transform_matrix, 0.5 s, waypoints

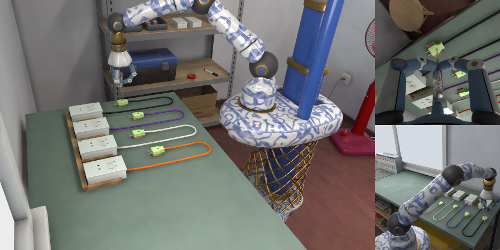R 568 -239 94, -2 -3 -100, -49 87 -2, 7, tips 0 -10 131, 9 6 131, -12 7 131. Base. Camera 831 964 686, -36 -76 -54, -92 40 5
matrix: -0.873 -0.488 -0.022 0.568 -0.487 0.873 -0.035 -0.239 0.036 -0.020 -0.999 0.094; gripper: 0.007; thumb: 0.000 -0.010 0.131; index: 0.009 0.006 0.131; middle: -0.012 0.007 0.131
base: 0.000 0.000 0.000

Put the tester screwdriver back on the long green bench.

matrix: -0.959 -0.283 -0.029 0.569 -0.282 0.959 -0.029 -0.239 0.036 -0.020 -0.999 0.093; gripper: 0.000; thumb: -0.001 -0.003 0.126; index: -0.011 0.003 0.118; middle: 0.013 -0.002 0.108
base: 0.000 -0.001 0.000
